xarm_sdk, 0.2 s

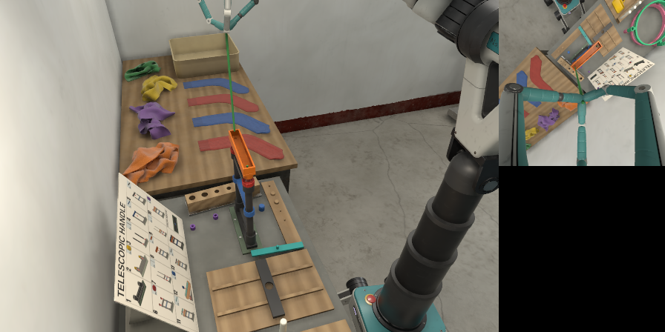R 591 -248 635, 9 5 -100, 88 47 10, 1, tips 0 -5 166, 7 4 167, -7 4 167. Base. Camera 610 594 951, -6 -76 -65, -100 10 -2
arm.set_servo_cartesian([590.6, -248.5, 634.8, 174.3, 0.1, 118.0])
arm.set_gripper_position(5)
arm.move_thumb(0.0, -5.2, 166.2)
arm.move_index(6.6, 4.0, 166.6)
arm.move_middle(-6.8, 3.8, 166.5)
base.move(0.0, 0.0, 0.0)

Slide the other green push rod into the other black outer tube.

arm.set_servo_cartesian([592.8, -247.0, 634.5, 174.2, 0.1, 118.0])
arm.set_gripper_position(0)
arm.move_thumb(0.0, -1.1, 164.1)
arm.move_index(-3.3, -0.1, 160.6)
arm.move_middle(2.2, -0.3, 160.6)
base.move(0.0, -0.2, 0.0)
